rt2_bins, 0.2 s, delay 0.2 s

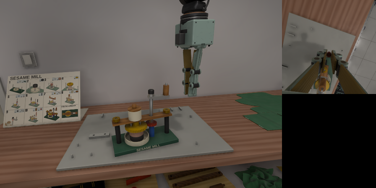R 424 -784 200, 0 1 -100, -98 -18 -1, 15. Base. Camera -128 -548 372, 95 -7 -30, -10 -99 -6

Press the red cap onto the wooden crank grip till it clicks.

0 127 149 149 129 128 128 238 128 128 128
